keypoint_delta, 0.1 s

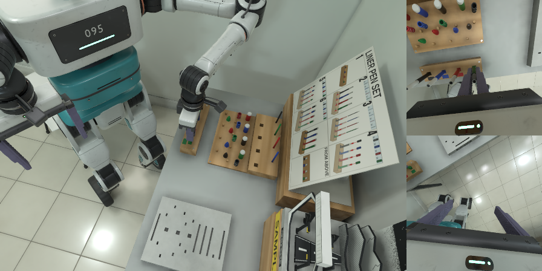R -318 555 320, 0 100 0, -75 0 -66, 128. L 11 733 489, 0 100 0, -24 0 -97, 12. Base. Camera 817, 6 83 56, 100 -7 0

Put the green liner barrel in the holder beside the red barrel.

R501500499499501501499501501 L500511500503501511498501488 B500500500
